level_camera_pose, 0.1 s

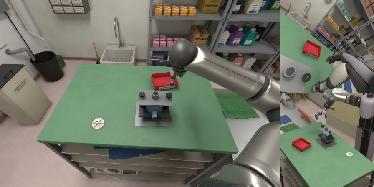R 139 377 416, 0 100 0, 42 0 91, 75, tips 13 -5 104, 20 81 105, 5 84 105, -9 33 56. Base. Head -22 48. Camera 617, 0 74 67, 100 0 0
R535594354500600500542500591075t500500500i500500500m500500500r500500500 B500500500 E500500

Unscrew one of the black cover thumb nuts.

R533600352500600500550500587053t500513500i500488500m500488500r500500499
